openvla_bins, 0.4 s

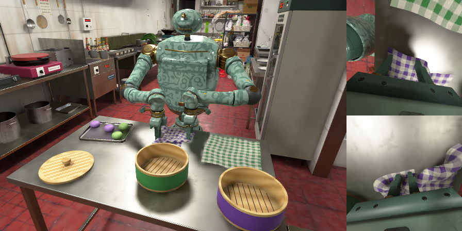R -77 109 1047, -1 91 42, 21 -41 89, 20. L 87 97 1086, -1 91 42, -28 40 -87, 60. Base. Camera 554, 1 -91 -42

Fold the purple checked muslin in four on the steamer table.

122 130 127 128 112 120 46 128 128 128 128 128 128 138 128 128 128
